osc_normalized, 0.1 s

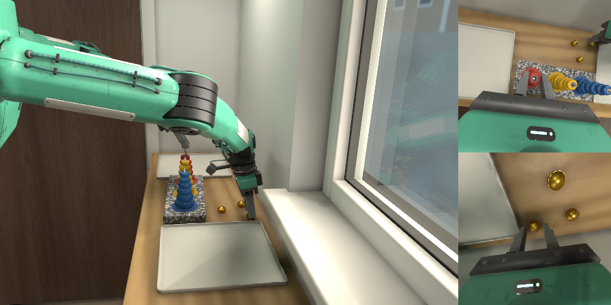R 711 -15 28, 18 -4 -98, 21 98 0, 37. L 587 261 162, 49 -13 -86, -25 -97 0, 25. Base. Camera 304 -922 516, 33 89 -30, 94 -34 2

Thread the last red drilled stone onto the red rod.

[-0.001, 0.003, -0.019, 0.000, 0.000, 0.000, 0.33, 0.000, 0.000, -0.031, 0.000, 0.000, 0.000, 0.72, 0.000, 0.000, 0.000]
